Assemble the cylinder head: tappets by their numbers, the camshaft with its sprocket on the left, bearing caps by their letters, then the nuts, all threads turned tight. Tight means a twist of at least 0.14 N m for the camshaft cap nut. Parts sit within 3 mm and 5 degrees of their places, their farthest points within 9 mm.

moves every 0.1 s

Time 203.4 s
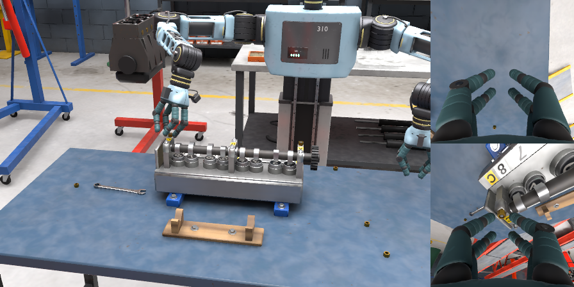C524 R462630564471592472569500428022t518481631i519519631m481519631r481481631e457571654 L640653542500600500591500459022t519519631i519481631m481481631r481519631e690586600

R506501499499427500500
R506502500499429500500
R506502501499439500500
R505501500498451500500
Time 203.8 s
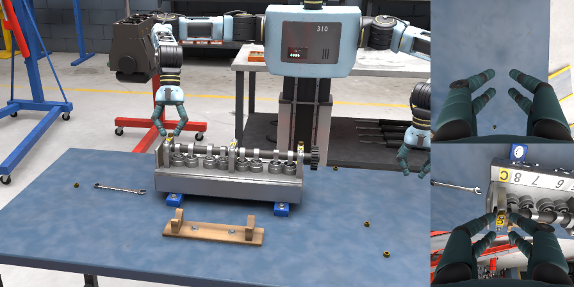C524 R465631563502592460600500505022t518481631i519519631m481519631r481481631e455574661 L640653542500600499591500459022t519519631i519481631m481481631r481519631e690586600

R503500501498468500500
R502499501
hold
hold
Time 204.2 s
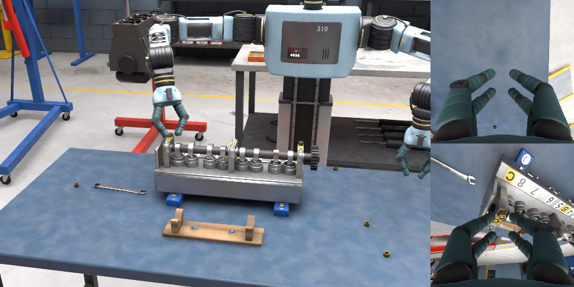C524 R466631562513591461595500532022t518481631i519519631m481519631r481481631e455574661 L640653542500600500591500459022t519519631i519481631m481481631r481518631e690586600

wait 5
R500500501
hold
hold
R501499502501487500500t500506500i500495500m500495500r500506500
R502498502501475500500e502496491
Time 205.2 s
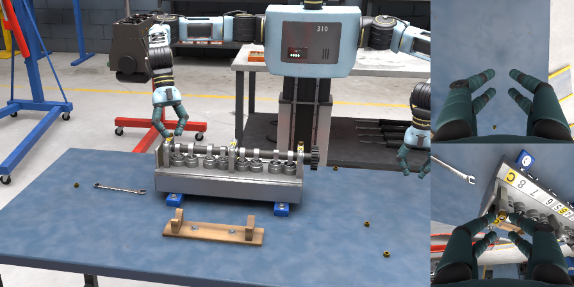C524 R466631563516591462593500538017t518484631i519517631m481517631r481483631e455574661 L640653542500600499591500459022t519519631i519481631m481481631r481518631e690586600

R503499502500470500500t500506500i500495500m500495500
R503500502499474500500t500505500i500495500m500495500r500506500
R502500502499483500500t500502499i500498499m500498499r500502499
Rt500514494i500480491m500481491r500519491
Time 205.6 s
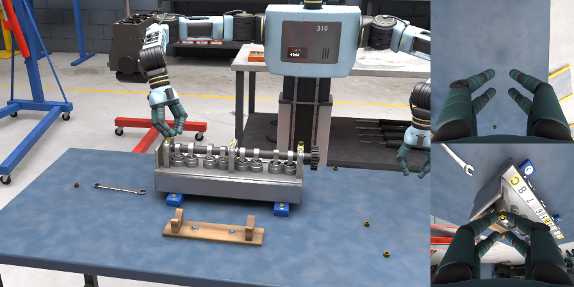C524 R467631563525591467579500561011t519487632i519514631m481512631r481489631e456573658 L640653542500600499591500459022t519519631i519481631m481481631r481518631e690586600

R502501501t500524486i500465478m500467479r500533478
Rt500527483i500462473m500466475r500534474
Rt500526485i500462474m500471479r500529478
Rt500524486
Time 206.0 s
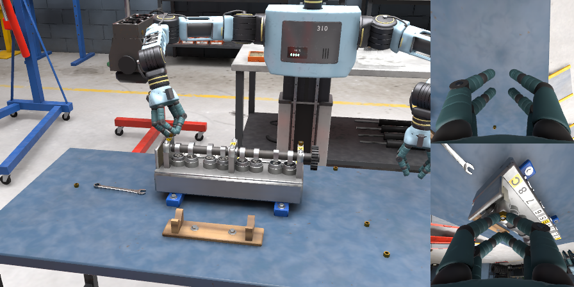C524 R467631563526591468578500563007t519490630i519513631m481505628r481496628e456573658 L640653542500600499591500459022t519519631i519481631m481481631r481518631e690586600

Rt500525485i500461471m500470477r500531476
Rm500469477
hold
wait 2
Rt500516492i500473485m500480487r500520487
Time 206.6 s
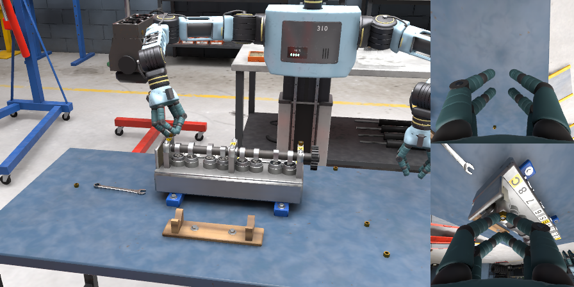C524 R467631563526591468578500563007t519490630i519513631m481505628r481496628e456573658 L640653542500600499591500459022t519519631i519481631m481481631r481518631e690586600

Rt500503499i500495498m500496498r500504498
Rt500498500i500502500m500502500r500498500
Rt500496500i500504500m500504500r500496500
Rt500496500i500505500m500504500r500496500
hold
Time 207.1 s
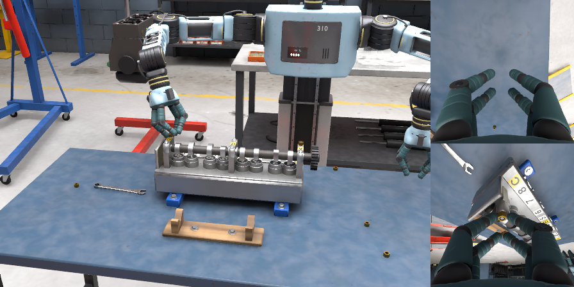C524 R467631563526591468578500562015t519485630i519517631m481509628r481491628e456573658 L640653542500600499591500459022t519519631i519481631m481481631r481518631e690586600

Ri500502500
hold
Rt500499500
hold
R502500501
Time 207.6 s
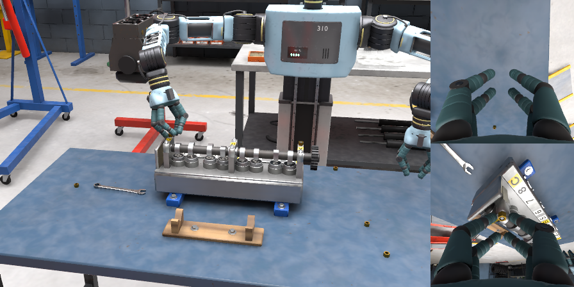C524 R467631563526591468578500562018t519484630i519518631m481510628r481490628e456573658 L640653542500600499591500459022t519519631i519481631m481481631r481518631e690586600

hold
hold
Rt500501500
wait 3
Rt500502500
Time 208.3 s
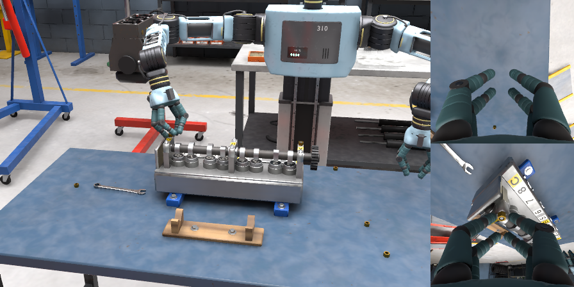C524 R467631563526591467578500562018t519484630i519518631m481511628r481490628e456573658 L640653542500600499591500459022t519519631i519481631m481481631r481518631e690586600

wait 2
R501499500500501500500t500503501i500495500m500501503r500499503
hold
Rt500504500i500495500m500500502r500500502
R502500500500501500500t500505500i500495500m500498501r500501501
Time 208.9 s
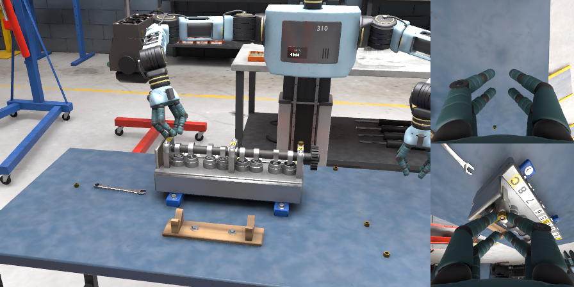C524 R467631563525591467579500562014t519485631i519514631m481512631r481489631e456573658 L640653542500600499591500459022t519519631i519481631m481481631r481518631e690586600

Rt500506498i500491497m500492497r500508497
Rt500519490i500472484m500474484r500527484
Rt500529482i500459469m500462470r500539469
Rt500523487i500465476m500470478r500530478
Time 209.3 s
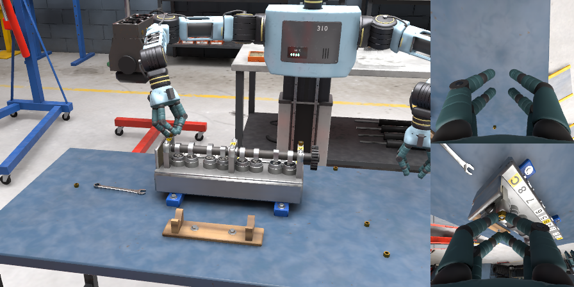C524 R467631563524591467579501561007t519488630i519512631m481505628r481495629e456573658 L640653542500600499591500459022t519519631i519481631m481481631r481518631e690586600

Rt500524486i500463473m500469476r500531475
Rt500526485i500460469m500466473r500534472
Rt500526484i500460468m500466472r500534471
Ri500459467m500466471
hold
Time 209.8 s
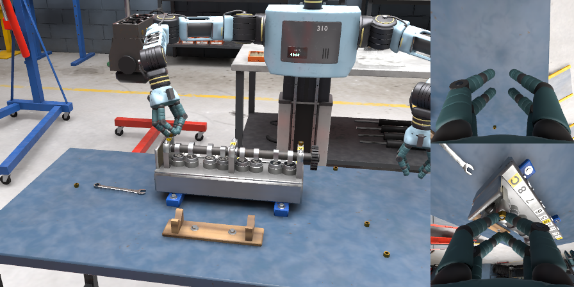C524 R467631563525591467579500561007t519489629i519512631m481505628r481496629e456573658 L640653542500600499591500459022t519519631i519481631m481481631r481519631e690586600

hold
R500501500500515500500i500459466m500465471r500535470
R499502500500531500500
R498502499500543500500
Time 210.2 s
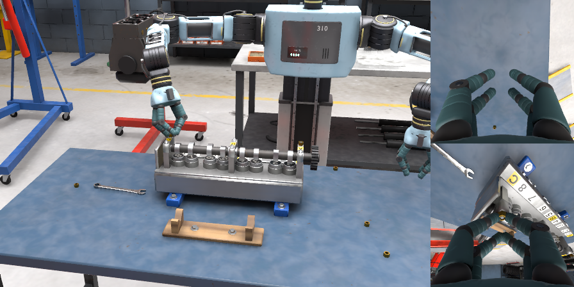C524 R467631563518591464589500546006t519489629i519511630m481505628r481496629e456573659 L640653542500600500591500459022t519519631i519481631m481481631r481519631e690586600

R497502500499548500500
R497501500499548499500t500528483i500459466m500464469r500536468
R497501501499547499500t500529482i500459465m500463467r500537466
R497501501499545499500t500530481i500458464m500463466r500538465e501496494 Le499501499
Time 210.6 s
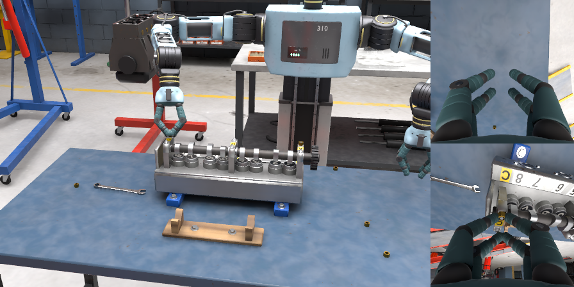C524 R465631562499591459600500498006t518488629i519510630m481505628r481496629e455574661 L640653542500600499591500459022t519519631i519481631m481481631r481518631e690586600

R497501502499543500500
R497500502500540500500
R498500502500536500500
R499500502500525500500
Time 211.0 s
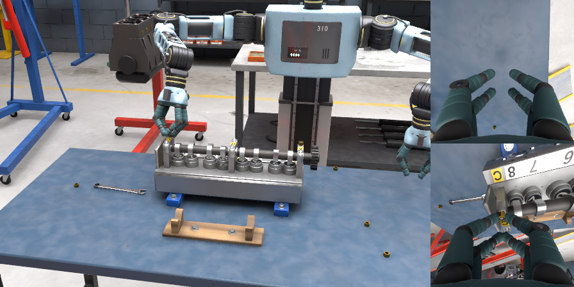C524 R464631563482591463591500458006t518488629i519510630m481505628r481496628e456572658 L640653542500600499591500459022t519519631i519481631m481481631r481518631e690586600

hold
hold
hold
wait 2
R500501501t501516492i500475486m500478486r500522486
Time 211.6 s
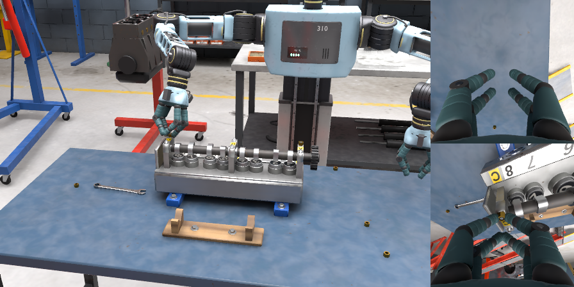C524 R463631563480591464587500451006t518488630i519510630m481505628r481496629e456572656 L640653542500600499591500459022t519519631i519481631m481481631r481519631e690586600

Rt501500500i500501500m500499500r500499500
R500502501t500498500i500502500m500502500r500498500
Rt500496500i500504500m500504500r500496500
Ri500504500m500504500
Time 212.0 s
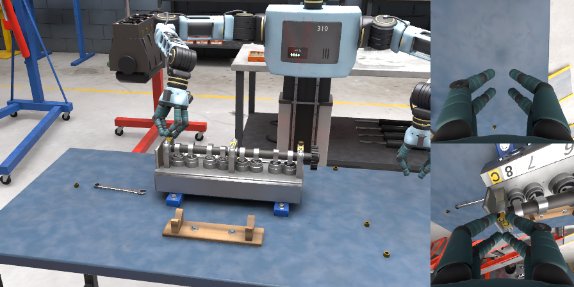C524 R463632563480591465587500451013t518484630i519514630m481508629r481492629e456572656 L640653542500600499591500459022t519519631i519481631m481481631r481518631e690586600

Rr500498500
R501499501t500501500m500502500
Rt500500501i500502500m500505500r500494500
Rt501499501i500502501m500507502r500492502
R501496501t501498501i500502501m500507502r500492502
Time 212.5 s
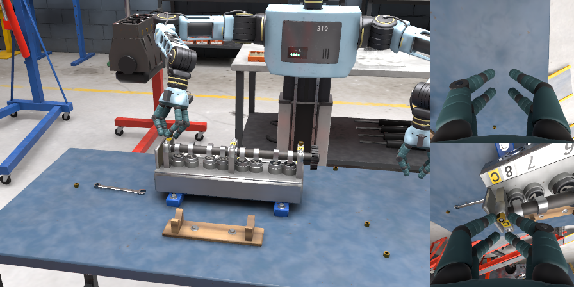C524 R463632563479591465587500450017t518483631i519517630m481513629r481487629e456572656 L640653542500600499591500459022t519519631i519481631m481481631r481518631e690586600

R501493501500499500500i500502501m500505502
R504489502500497500500m500503501r500496501
R508487503500493499500t500499500m500502500
R516486505501487499500i500501500m500502500
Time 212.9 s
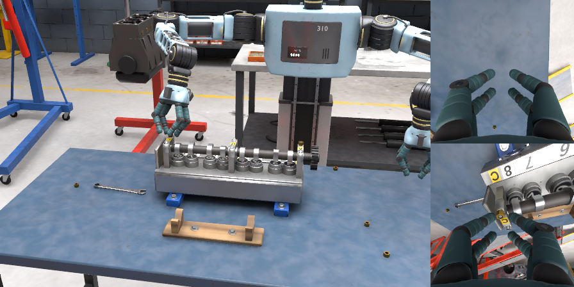C524 R464629563481591464588500453020t519482631i519518631m481518631r481482631e456572657 L640653542500600500591500459022t519519631i519481631m481481631r481518631e690586600

R524488507502481499500t500499500
R536492510504475499500
R546496512505470499500
R556501514505465499500
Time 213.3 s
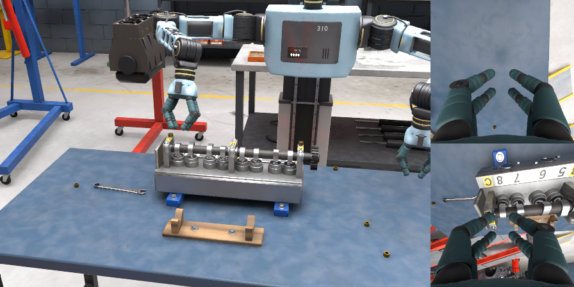C524 R472626565489592463596500471022t519481631i519519631m481519631r481481631e456572658 L640653542500600499591500459022t519519631i519481631m481481631r481518631e690586600

R562506515505461499500e502496492
R566509516506459500500
R568511517506459500500
R569512517506459501500
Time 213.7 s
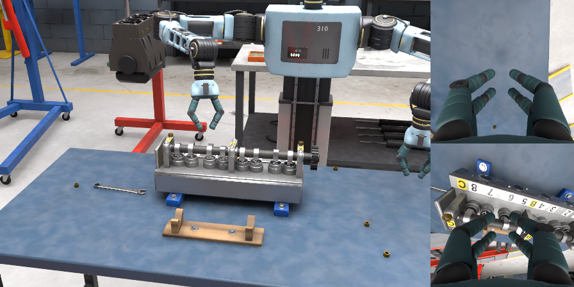C524 R494629570504595468599501517022t519481631i519519631m481519631r481481631e456571655 L640653542500600499591500459022t519519631i519481631m481481631r481518631e690586600

R570514517506458501500
R570514517506458502500
R570515517505458502500e515493458
R570516517505458503500
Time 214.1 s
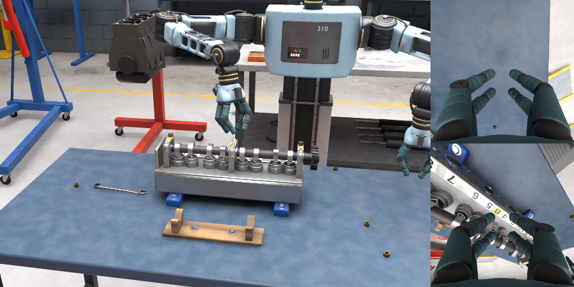C524 R516633575514597479581501558022t519481631i519519631m481519631r481481631e459569644 L640653542500600499591500459022t519519631i519481631m481481631r481518631e690586600

R570516517504459503500
R570515516504459504500
R570515517503459504500
R570516517502459505500e543500445
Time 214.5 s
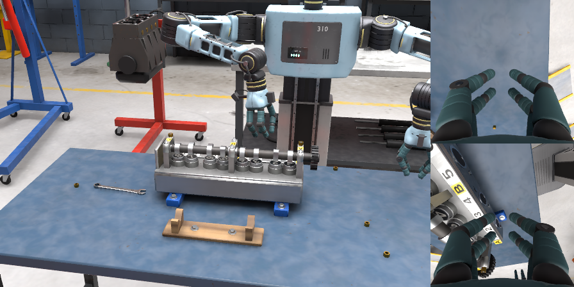C524 R538638580517598491548500588022t519481631i519519631m481519631r481481631e468568628 L640653542500600499591500459022t519519631i519481631m481481631r481518631e690586600

R570517517502459505500e550502446
R570518517501459505500e555503449
R569519517501459505500e560507453
R569521517500459504500e565510458
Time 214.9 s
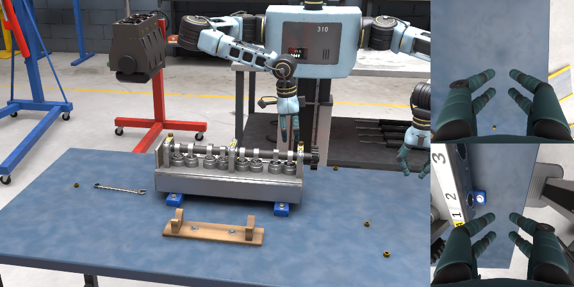C524 R560644585512599500505500600022t519481631i519519631m481519631r481481631e484569611 L641653542500600499591500459022t519519631i519481631m481481631r481518631e691586600

R568522517499460504500
R568522517498460504500
R566522517498461504500
R562522516497463504500 L499499501
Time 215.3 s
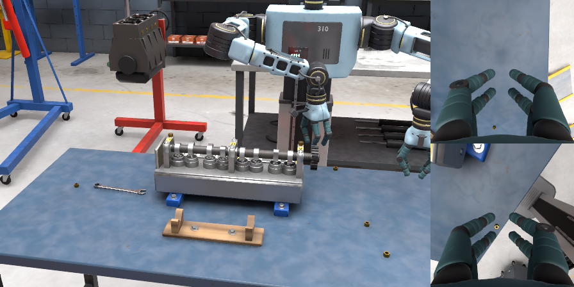C524 R581651590506600503462499592022t519481631i519519631m481519631r481481631e506573601 L641653542500600500591500459022t519519631i519481631m481481631r481518631e690586600

R556522514497465503500
R546523512496469503500
R535523509497474502500
R524521507497480501500e532510501
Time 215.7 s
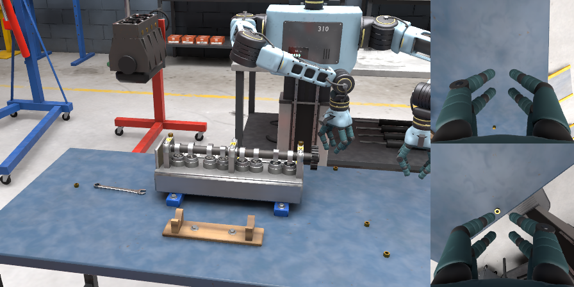C524 R597658593501600502432499573022t519481631i519519631m481519631r481481631e524578598 L641653542500600499591500459022t519519631i519481631m481481631r481518631e690586600

R514518504498486500500
R508514502498491500500
R503510501499495500500
hold
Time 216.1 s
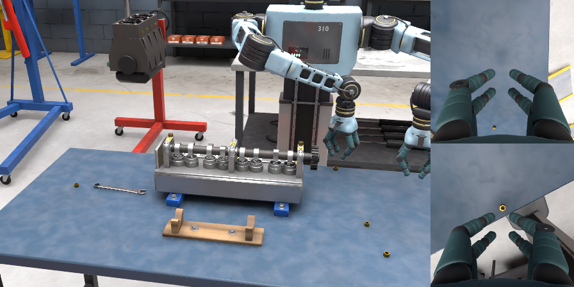C524 R601663594500600501423500564022t519481631i519519631m481519631r481481631e530581599 L641653542500600499591500459022t519519631i519481631m481481631r481518631e690586600

hold
hold
R499500501
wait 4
R498500501
hold
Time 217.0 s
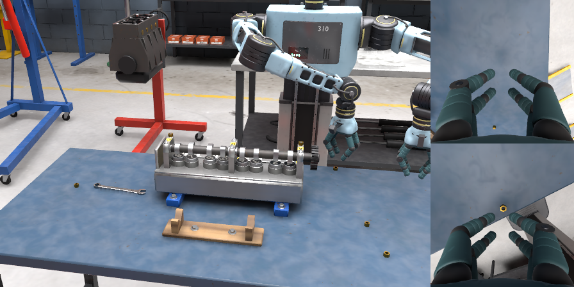C524 R601664594500600501422500563022t519481631i519519631m481519631r481481631e530581599 L641653542500600500591500459022t519519631i519481631m481481631r481519631e690586600

hold
R498499501
hold
R499499501
hold
R499500501
R499505502
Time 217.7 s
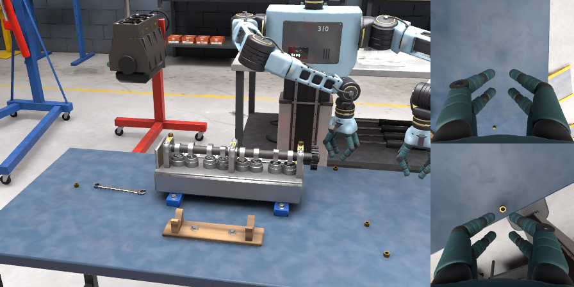C524 R601664594500600501422500563022t519481631i519519631m481519631r481481631e530581599 L641653542500600500591500459022t519519631i519481631m481481631r481518631e690586600

R499510502500499500500
R498514503
R498515503500498500500
R498516503
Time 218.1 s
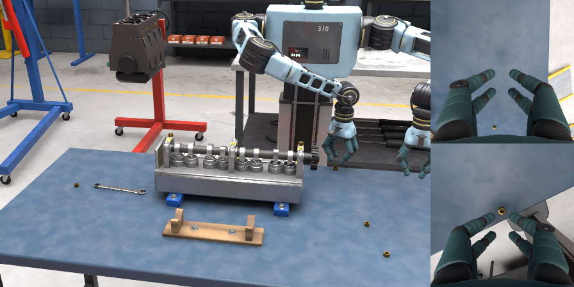C524 R601668595500600501422500562022t519481631i519519631m481519631r481481631e530583599 L641653542500600500591500459022t519519631i519481631m481481631r481519631e690586600

R499515502
R499514501
R500512501
R499509501
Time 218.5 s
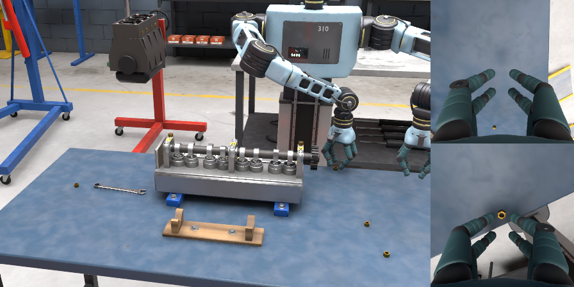C524 R601673595500600501421500562022t519481631i519519631m481519631r481481631e531586599 L641653542500600499591500459022t519519631i519481631m481481631r481518631e690586600

R499506501
hold
hold
hold
R499501501t500505500i500495500m500495500r500505500
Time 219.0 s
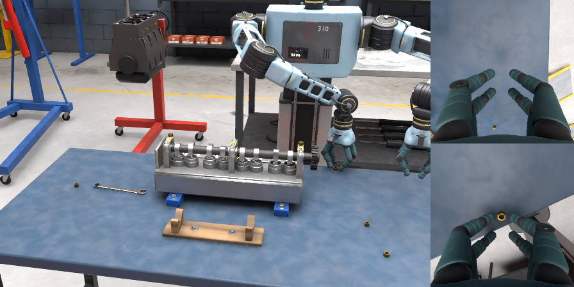C524 R600674595500600501421500562022t519481631i519519631m481519631r481481631e531587600 L641653542500600499591500459022t519519631i519481631m481481631r481518631e690586600

hold
Ri500495500r500505500
Rt500505500i500495500m500495500r500505500
Rt500503499i500495498m500496498r500505498
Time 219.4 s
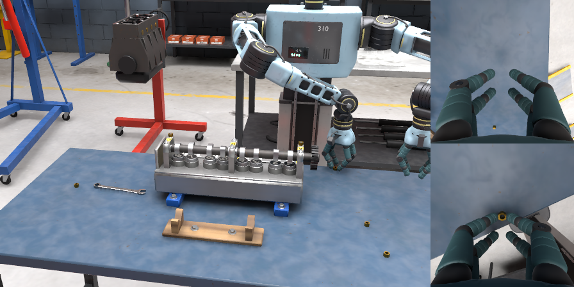C524 R600674595500600501421500562012t519486631i519514631m481514631r481486631e531587600 L641653542500600499591500459022t519519631i519481631m481481631r481519631e690586600

Rt500509496i500486494m500487494r500514494
Rt500513493i500478489m500480490r500521489
Rt500514493i500477488m500481490r500520489
Ri500478489m500485492r500515492 L499500501
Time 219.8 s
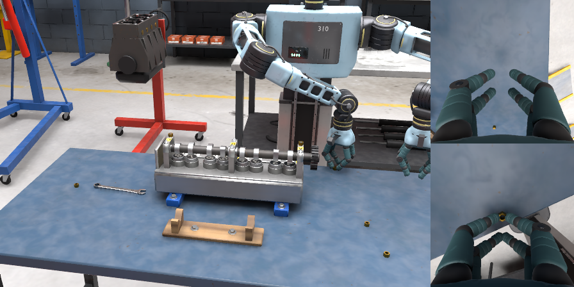C524 R600674595500600501421500562007t519489629i519512630m481506627r481495628e531587600 L641653542500600500591500459022t519519631i519481631m481481631r481518631e690586600

R500498501t500513495 L500503501
R500494501 L500507501
R499488501 L501513501
R497481501 L501518502
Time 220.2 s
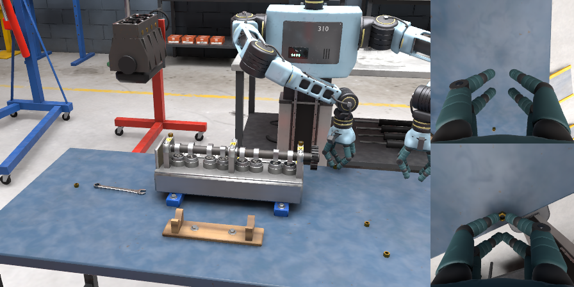C524 R600673595500600501421500562007t519489630i519512630m481506627r481495628e531586599 L641656542500600499591500459022t519519631i519481631m481481631r481519631e690587600

R493474502 L501522502
R488467502499499500500e484479497 L501522502
R481462503500498500500e477474497 L501519501
R474457504500497500500e471470498 L501515501e498504499
